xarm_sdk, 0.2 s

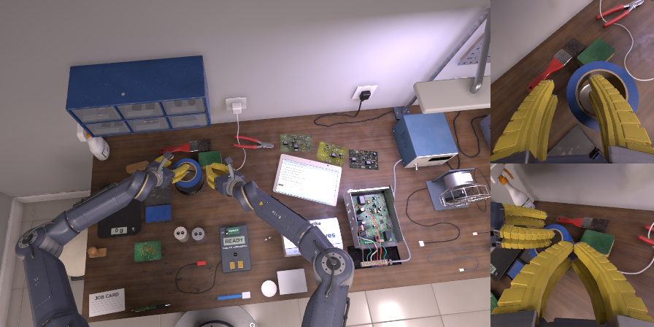R 683 255 145, 31 80 -51, 75 -54 -39, 0. L 665 389 110, 69 -9 -72, -16 -99 -3, 55. Camera 322 -41 1312, 35 15 -93, 39 -92 0
right.set_servo_cartesian([683.3, 255.5, 145.4, -142.4, -49.8, 23.8])
right.set_gripper_position(0)
left.set_servo_cartesian([664.7, 389.5, 110.2, -177.3, -44.1, -11.0])
left.set_gripper_position(421)

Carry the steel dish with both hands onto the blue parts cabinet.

right.set_servo_cartesian([683.3, 255.4, 145.5, -142.3, -49.7, 23.7])
left.set_servo_cartesian([661.1, 389.3, 139.5, -177.5, -44.1, -10.9])
left.set_gripper_position(413)
